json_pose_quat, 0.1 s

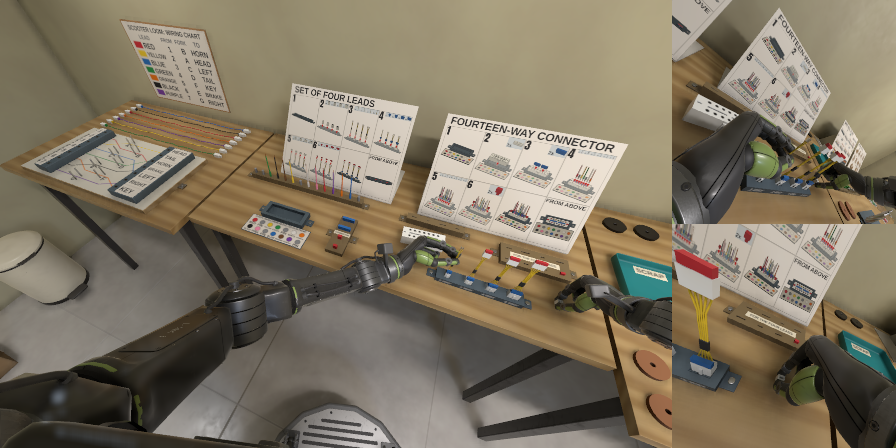R 440 -503 815, 12 19 -97, 93 -37 4, 0, tips 15 36 124, 16 55 126, 7 44 66, -10 42 59, -21 41 53. L 493 -239 884, -18 -98 -4, -98 18 -2, 0, tips 15 -40 124, 24 -53 125, 6 -52 124, -10 -43 58, -21 -41 52. Base. Head 6 49. Camera 101 4 1427, 65 7 -75, 10 -99 0
{"right": {"position": [0.440, -0.503, 0.815], "rotation": [0.045, -0.820, -0.561, -0.106], "gripper": 0.000, "thumb": [0.015, 0.036, 0.124], "index": [0.016, 0.055, 0.126], "middle": [0.007, 0.044, 0.066], "ring": [-0.010, 0.042, 0.059], "little": [-0.021, 0.041, 0.053]}, "left": {"position": [0.493, -0.239, 0.884], "rotation": [0.528, 0.458, -0.558, 0.447], "gripper": 0.000, "thumb": [0.015, -0.040, 0.124], "index": [0.024, -0.053, 0.125], "middle": [0.006, -0.052, 0.124], "ring": [-0.010, -0.043, 0.058], "little": [-0.021, -0.041, 0.052]}, "base": [0.000, 0.000, 0.000], "head": [0.104, 0.850]}

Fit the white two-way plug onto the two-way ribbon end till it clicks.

{"right": {"position": [0.438, -0.503, 0.814], "rotation": [0.048, -0.820, -0.561, -0.102], "gripper": 0.001, "thumb": [0.015, 0.040, 0.123], "index": [0.017, 0.051, 0.125], "middle": [0.007, 0.044, 0.068], "ring": [-0.010, 0.041, 0.061], "little": [-0.021, 0.040, 0.054]}, "left": {"position": [0.493, -0.238, 0.884], "rotation": [0.527, 0.459, -0.558, 0.447], "thumb": [0.015, -0.045, 0.122], "index": [0.023, -0.051, 0.124], "middle": [0.006, -0.050, 0.123], "little": [-0.021, -0.042, 0.052]}}
